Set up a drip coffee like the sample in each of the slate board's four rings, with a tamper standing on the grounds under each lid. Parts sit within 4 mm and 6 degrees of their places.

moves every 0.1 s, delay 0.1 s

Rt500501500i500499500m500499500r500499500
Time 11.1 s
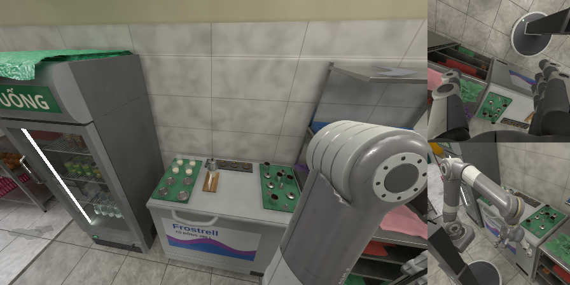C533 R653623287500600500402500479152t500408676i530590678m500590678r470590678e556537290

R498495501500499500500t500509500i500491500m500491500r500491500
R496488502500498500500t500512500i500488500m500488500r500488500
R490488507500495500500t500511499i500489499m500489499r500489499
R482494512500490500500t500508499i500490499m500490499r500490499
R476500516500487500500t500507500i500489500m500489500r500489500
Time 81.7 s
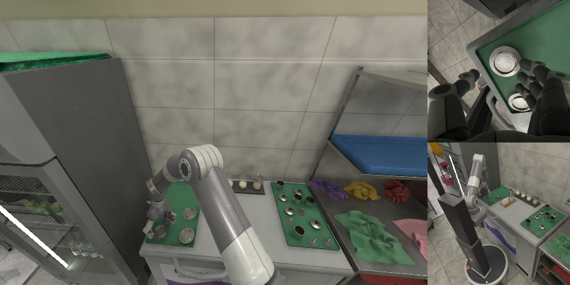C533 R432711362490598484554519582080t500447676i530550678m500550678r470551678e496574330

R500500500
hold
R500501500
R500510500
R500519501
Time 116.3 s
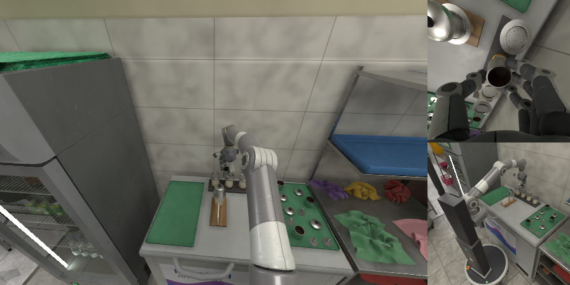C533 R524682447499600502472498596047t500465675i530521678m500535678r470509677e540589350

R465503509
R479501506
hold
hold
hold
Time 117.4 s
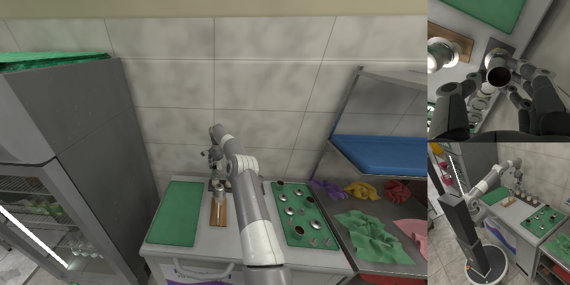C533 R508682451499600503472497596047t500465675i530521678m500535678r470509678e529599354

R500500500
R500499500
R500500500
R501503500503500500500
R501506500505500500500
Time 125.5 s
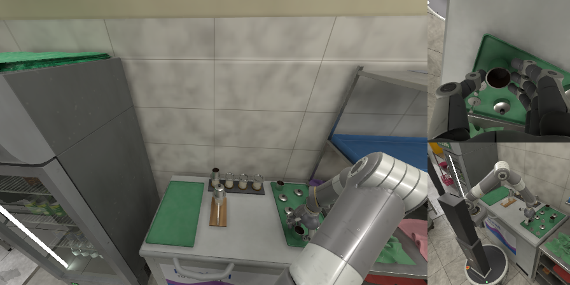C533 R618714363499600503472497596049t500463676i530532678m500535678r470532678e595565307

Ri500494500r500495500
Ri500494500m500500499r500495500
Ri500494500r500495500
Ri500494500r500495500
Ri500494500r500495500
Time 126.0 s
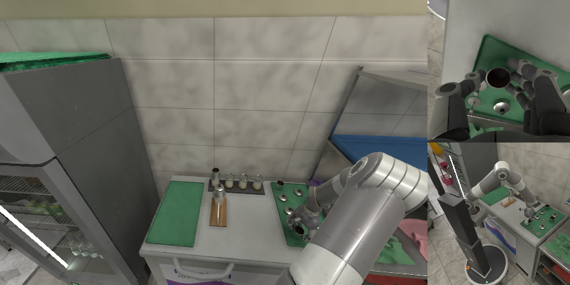C533 R618714363499600503472497596051t500461676i530523678m500535678r470525678e595565307

Ri500494500r500495500
Ri500494500r500495500
Ri500494500r500495500
Ri500494499r500495500
Ri500494499r500495500
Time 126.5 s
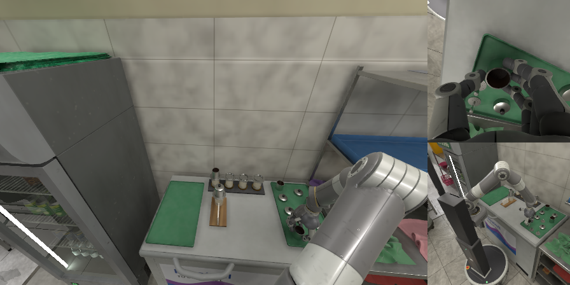C533 R618714363499600503472497596051t500461676i530516679m500535678r470518678e595565307

Ri500494499r500499500
Ri500494500r500501500
Ri500494500
Rt500502499i500498499r500498499
Rt500506499i500498499m500498500r500495499
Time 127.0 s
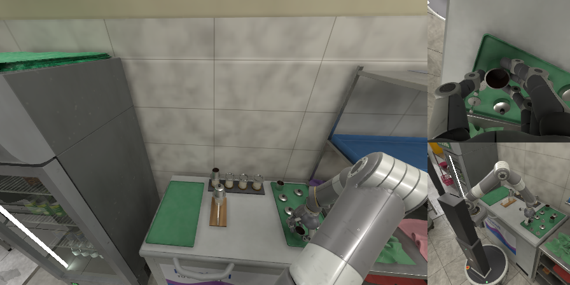C533 R618714363499600503472497596052t500460676i530511679m500535678r470517678e595565307

R500497500t500510498i500497498m500496500r500493498
R499492501i500496498
R497484503t500508499
R492477507
R483474517
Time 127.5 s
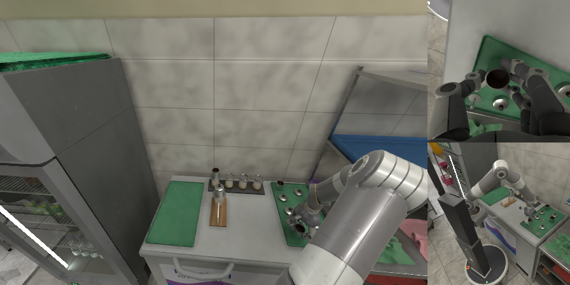C533 R617709364499600503472497596048t500462676i530511678m500533678r470516678e594563306

R474475527
R468480533t500509498i500496498m500497499r500493498
R465484536t500510498i500495498
R464486537r500492498
R464487537r500492497
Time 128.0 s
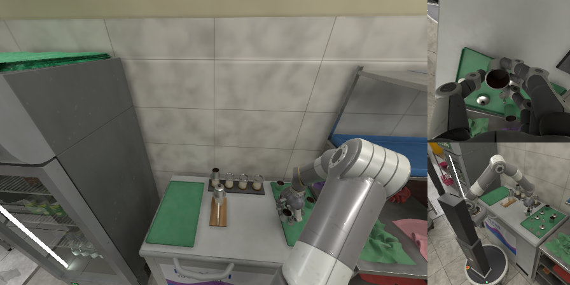C533 R601697380499600503472497596047t500462676i530511678m500533678r470516679e584558310

R463487536
R463487536
R463488537
R463489537
R463489537e486510519
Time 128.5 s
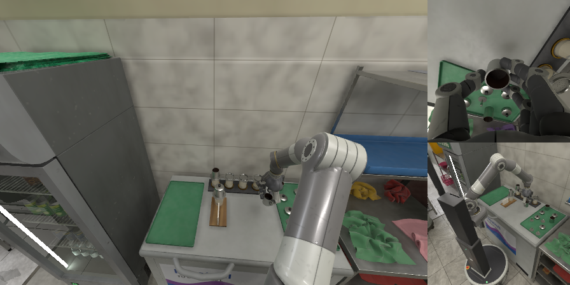C533 R580690401499600502472498596047t500462676i530510678m500533678r470516679e573560321

R464489537
R464490537
R463490537
R463490537
R463491537
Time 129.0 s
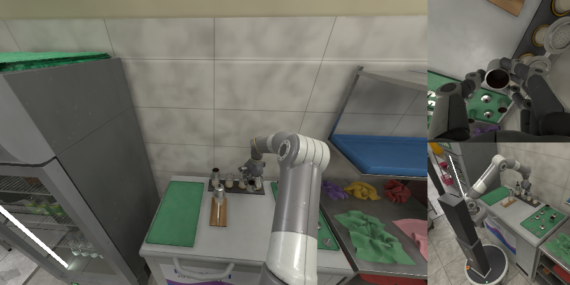C533 R559684421499600502472498596047t500462676i530510678m500533678r470516679e564567332

R463494537
R463497538
R463499538
R465500536
R472501528
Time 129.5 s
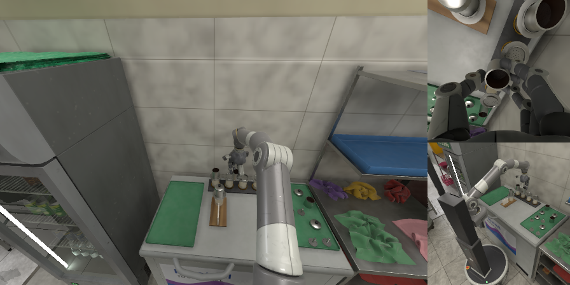C533 R539682442499600502472498596047t500462676i530510678m500533678r470516679e550582346

R480501519
R491500510
hold
R501499500
hold
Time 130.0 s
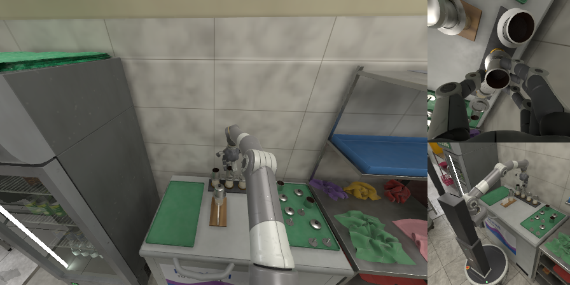C533 R531683449499600502472498596047t500462676i530510678m500533678r470516679e543593352

hold
hold
R501500500
R502500500
hold
hold
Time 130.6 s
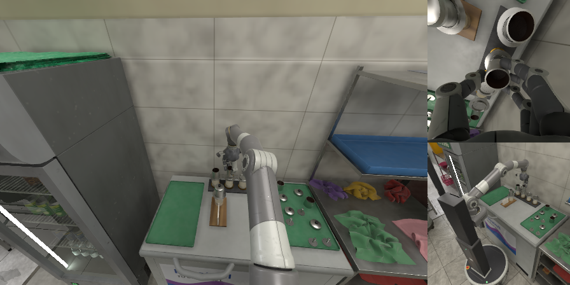C533 R532683449499600503472497596047t500462676i530510678m500533678r470516679e543592351

hold
R499508502500500498500
R498515503501500497500
R497516502501500497500
R499512500
R500507499500500500500
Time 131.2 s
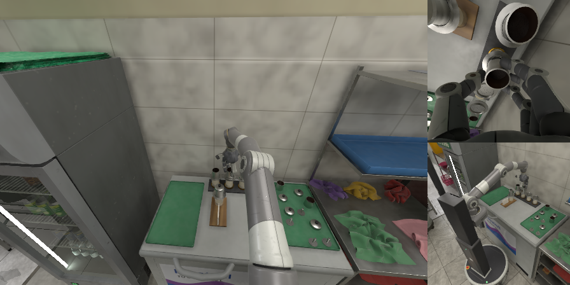C533 R531688450502600503472497596047t500462676i530510678m500533678r470516679e541595352

hold
Ri500497499r500492497
R499500500
Rt500508499i500498500r500494498
Rt500503500i500499500m500499500r500498500
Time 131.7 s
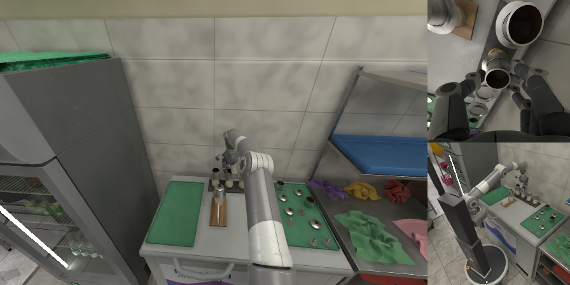C533 R531689450502600503472497596047t500462676i530510678m500533678r470516679e541596353

Rt500499500i500501500m500501500r500501500
Rt500498500i500502500m500502500r500502500
Rt500497500i500504500m500504500r500503500
Rt500496500i500505500m500505500r500504500
Rt500488499i500519499m500512500r500515499
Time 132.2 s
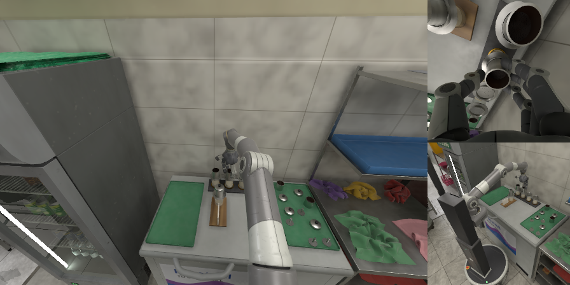C533 R531689450502600503472498596053t500459676i530513678m500535678r470519679e541596353

Ri500526500r500523499
Rt500494500i500522500m500506500r500521499
R501500500t500501500i500516500m500499500
R501498500t500505500r500505500
R501488500
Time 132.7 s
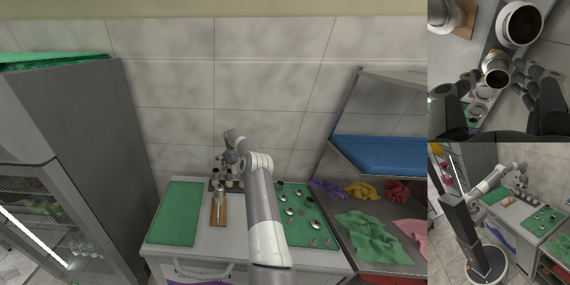C533 R531689450502600503472498596070t500451676i530540678m500544678r470542678e541596353

R503478499
R512476496
R523480492
R537487489e524482490
R547494485
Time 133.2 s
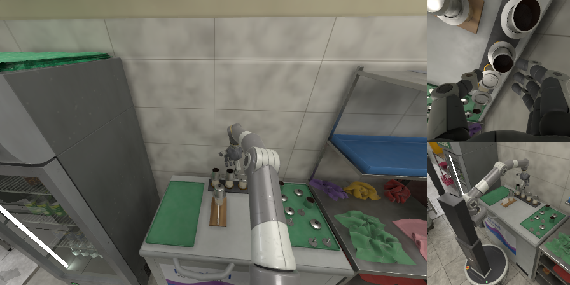C533 R539679448502600504472497596065t500455676i530542678m500543678r470543678e544589350

R551500484
R551503484499500501500
R551507484
R552509483
R552510484
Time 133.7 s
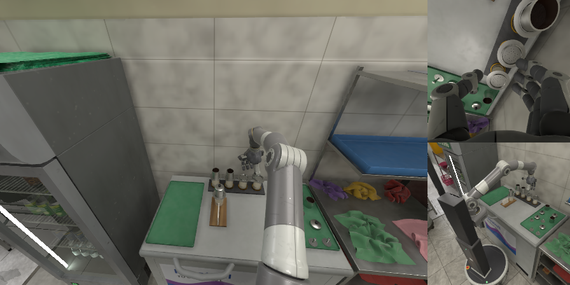C533 R567681439501600503472498596065t500455676i530542678m500543678r470543678e560582344

R552510484500500500500
R551511483
R551511483500500501500
R551512484
R552512484
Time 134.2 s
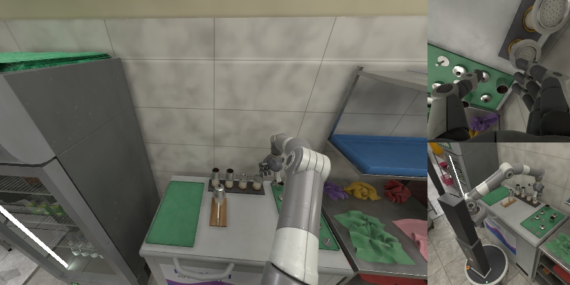C533 R596687430500600503472497596065t500455676i530542678m500543678r470543678e574582339

R551512484e526512492
R550513484e526514492
R551513484500500500500
R550514484
R550514484
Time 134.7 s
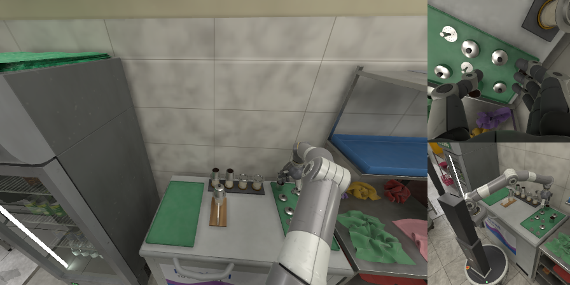C533 R625694422500600503472497596065t500455676i530542678m500543678r470543678e588589335

R551514484500500500500
R550514484
R547514485
R538512488
R527509492
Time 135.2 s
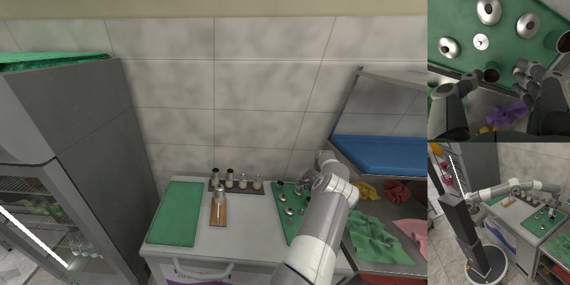C533 R651702413499600502472497596065t500455676i530542678m500543678r470543678e599604332

R513504496
hold
R500499500
hold
hold
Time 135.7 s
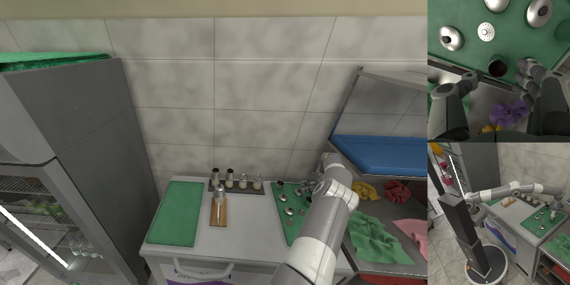C533 R657703412499600503472497596065t500455676i530542678m500543678r470543678e602610332

hold
hold
hold
R498500500
hold
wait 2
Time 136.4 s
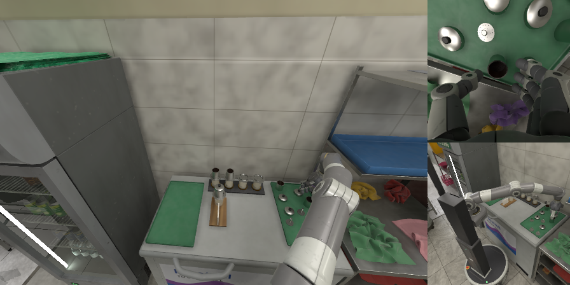C533 R656704412500600502472497596065t500455676i530542678m500543678r470543678e602609332

R501510500
R502521500
R501525500
R500520500
R500511500
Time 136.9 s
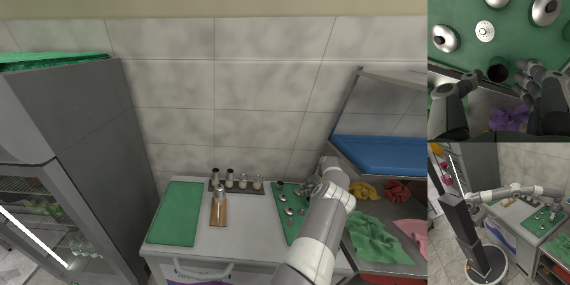C533 R657711412499600502472498596065t500455676i530542678m500543678r470543678e602614333

hold
hold
hold
R500500499
Rt500504500i500496500m500496500r500496500
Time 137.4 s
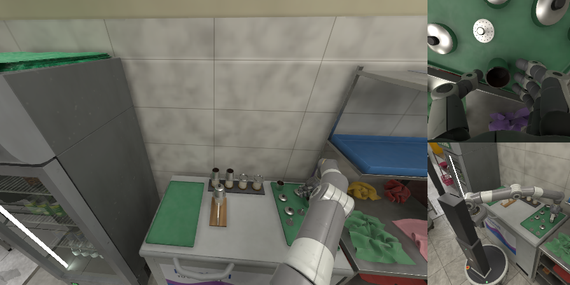C533 R657714412500600503472497596065t500455676i530542678m500543678r470543678e602616333

Rt500505500i500495500m500495500r500495500
Rt500505500r500495500
Rt500505500i500495500m500495500r500495500
Rt500505500i500495500m500495500r500495500
Rt500505500i500495500r500495500
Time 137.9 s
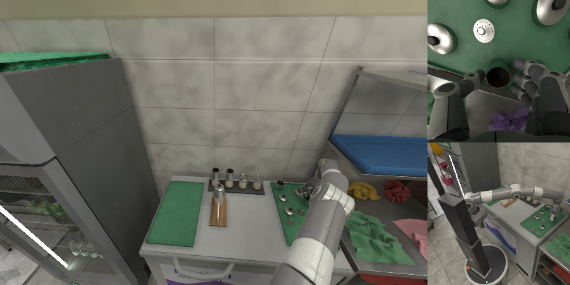C533 R657714412500600503472497596054t500460676i530537678m500537678r470537678e602616333

Rt500505500i500495500m500495500r500495500
Rt500499500i500495500m500500501r500495500
Rt500499500i500495500r500495500
R499500501i500495500r500495500
Ri500495500m500500499r500495500
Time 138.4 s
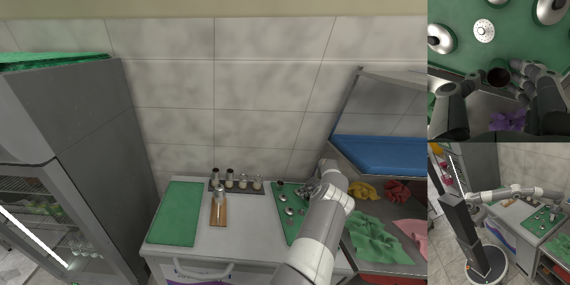C533 R657714412500600503472497596051t500462676i530529678m500535679r470530678e602616333

Ri500495500r500495500
Ri500495500r500495500
Ri500495500r500495500
Ri500495500r500495500
Ri500495500r500495500
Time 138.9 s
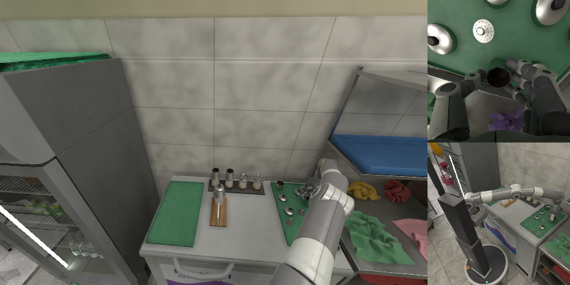C533 R657714412500600503472497596051t500461676i530522678m500535678r470522678e602616333

Ri500495500r500495500
Ri500495500r500495500
R501499499i500495500r500495500
Ri500495500r500494500
Ri500494500r500499500
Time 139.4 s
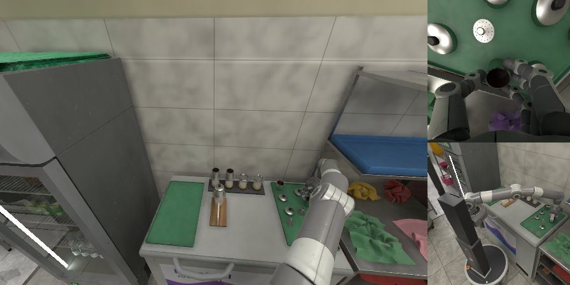C533 R657714412500600503472497596051t500461676i530517678m500535678r470516679e602616333

Ri500494500
Rt500501500i500493499
Ri500492499
R499497500t500504499i500497498m500499500r500496499
R499493500t500508498i500497498m500497500r500494498
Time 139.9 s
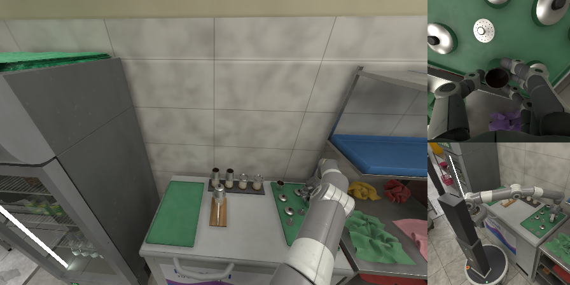C533 R657714412499600503472497596052t500460676i530511679m500535678r470516679e602616333

R496485501t500512497i500497497m500495499r500492497
R491478503t500510498i500496498m500497499r500494498
R478475508t500508499m500498500
R465478513r500493498
R457479516t500509499i500495499m500498500
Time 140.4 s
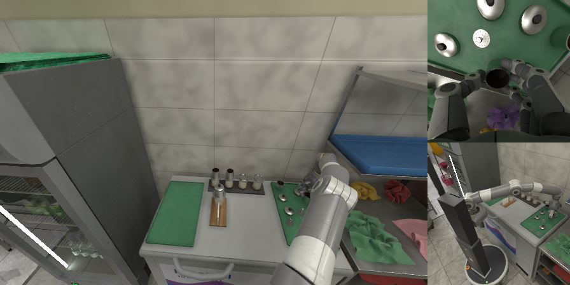C533 R650704414499600503472497596048t500462676i530512678m500533678r470515679e600607333

R456479516t500510498r500492497e484475503
R455479516
R454480516500500501500i500495498m500497499
R454481517
R454482517
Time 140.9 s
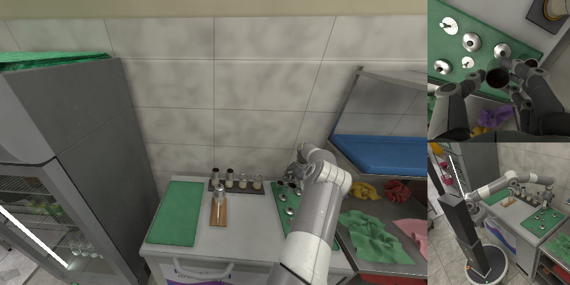C533 R625692423500600503472497596047t500462676i530512679m500532678r470515679e590592335

R453482517
R453482517
R453483518
R453485517
R453490517
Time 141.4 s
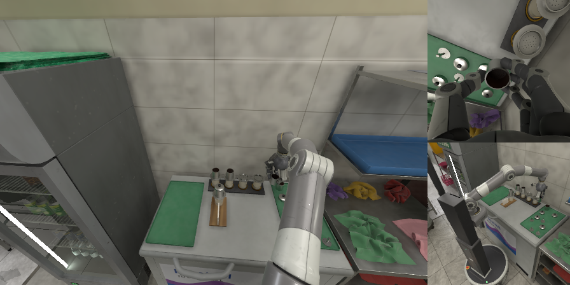C533 R598683433499600503472497596047t500462676i530512678m500532677r470515679e578585339

R452495518
R451499518
R451501518
R451502518
R453502517
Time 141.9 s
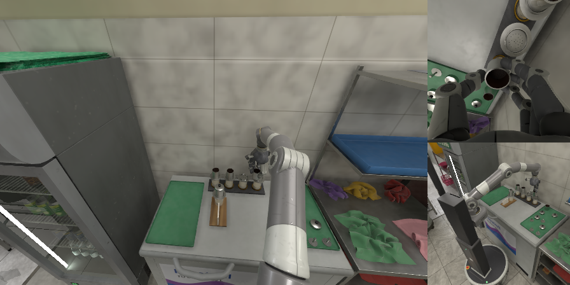C533 R571681442499600503472497596047t500462676i530511678m500532677r470515679e564586345

R463502513
R475501509
R489500504
R496499502
hold
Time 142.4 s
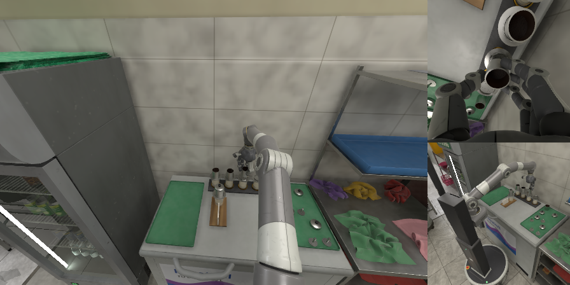C533 R557682448499600502472497596047t500462676i530511678m500532677r470515679e555591349

R500500500
hold
hold
R501500499
R502500499
R502499500
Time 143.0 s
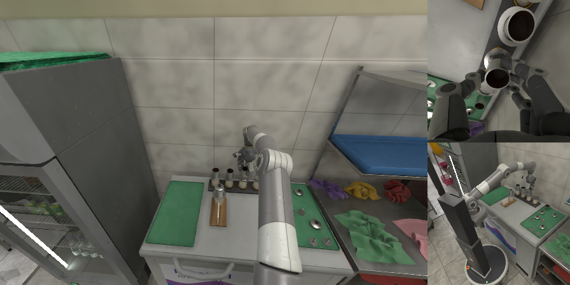C533 R556682448499600503472497596047t500462676i530511678m500532677r470515679e555591349

R501499500
hold
hold
R497508501500500499500e501504502
R495516502500500497500
R496518501
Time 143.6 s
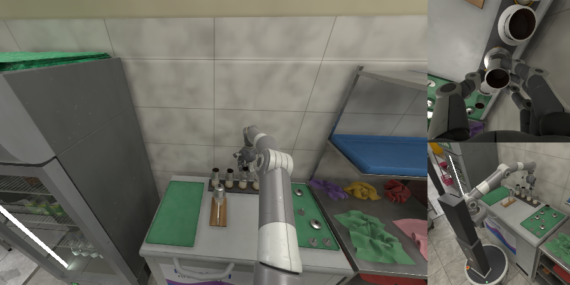C533 R557684448500600503472497596047t500462676i530511678m500532677r470515679e555592350

R498513500
hold
R501501500i500497499
R500501500
R499501500
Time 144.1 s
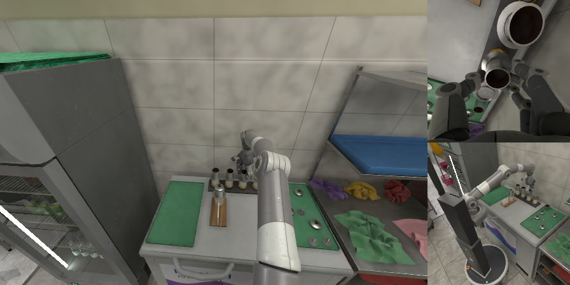C533 R556689448502600503472498596047t500462676i530511678m500532677r470515678e554594351

hold
Rt500507498m500498500r500494498
Rt500502500i500499500m500499500r500498500
Rt500499500i500501500m500501500r500501500
Rt500498500i500502500m500502500r500502500
Rt500497500i500504500m500504500r500504500
Rt500496500i500505500m500505500r500505500
Rt500488500i500520499m500512500r500515499
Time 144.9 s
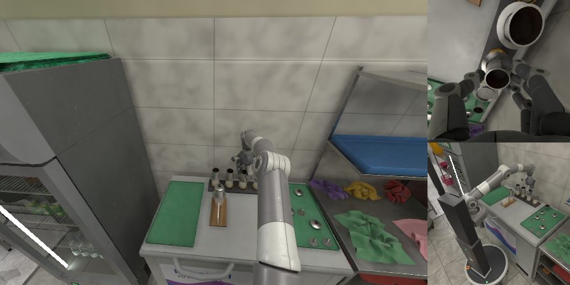C533 R555690448502600503472498596053t500459676i530514678m500535678r470518679e554594351

Ri500522500r500523499
Rt500494500i500522500m500506501r500522500
Rt500501500i500515500m500499500r500514500
R501498500t500505500m500498500
R501488500m500498500
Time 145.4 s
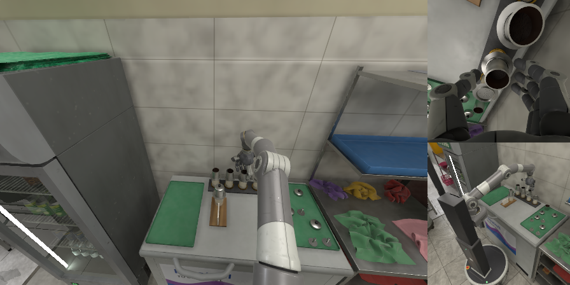C533 R555690448502600503472498596070t500451676i530540678m500544678r470542678e554594351

R503479499
R512476499500498499500
R523480499500496498500
R537488499501493498500
R547496498501491498500
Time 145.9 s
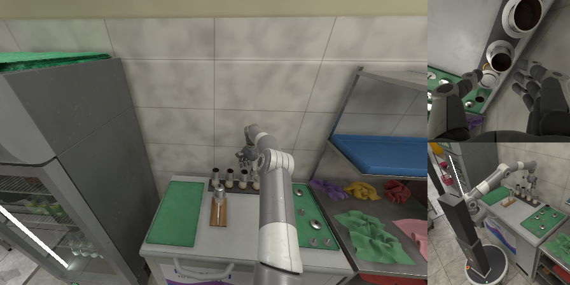C533 R563680448504600503467498594065t500454676i530542678m500543678r470543678e556591349

R552505497501490497500
R551513498502490497500
R549519498502490497500
R550521498502491497500
R549522498502491497500
